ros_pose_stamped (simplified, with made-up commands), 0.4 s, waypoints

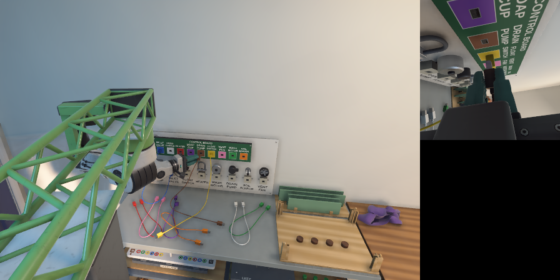R 848 -185 256, 54 -84 1, 0 0 100, 15. Base. Camera -387 -212 930, 91 -4 -42, -4 -100 0
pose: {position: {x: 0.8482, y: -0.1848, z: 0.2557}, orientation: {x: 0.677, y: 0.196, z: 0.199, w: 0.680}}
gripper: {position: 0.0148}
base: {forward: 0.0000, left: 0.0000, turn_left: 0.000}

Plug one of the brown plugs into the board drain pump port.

pose: {position: {x: 0.8741, y: -0.1905, z: 0.2544}, orientation: {x: 0.679, y: 0.197, z: 0.200, w: 0.678}}
gripper: {position: 0.0000}
base: {forward: -0.0003, left: 0.0000, turn_left: 0.000}
